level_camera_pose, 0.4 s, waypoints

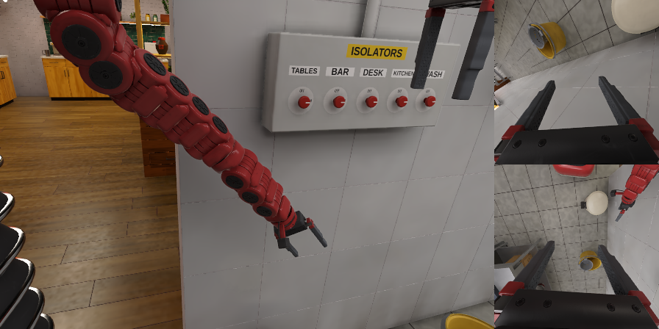R 269 44 424, 0 100 0, -8 0 100, 80. L 208 546 701, 59 78 21, -81 56 16, 80. Camera 1268, 2 39 92, 100 -5 0
R567511356500600500492500600080 L552636425559578521419556516080

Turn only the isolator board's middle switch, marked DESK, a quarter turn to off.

L577599429540578548411547499080
